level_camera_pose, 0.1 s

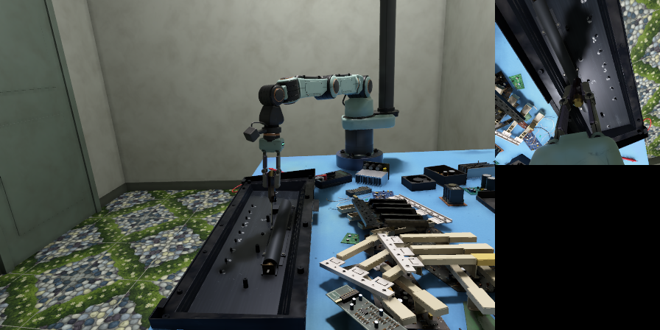R 32 262 755, -9 99 -11, -94 -4 35, 14. Camera 391, -3 28 96, 100 10 0
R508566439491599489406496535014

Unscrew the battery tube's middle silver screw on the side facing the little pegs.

R508566439491599489409497542000
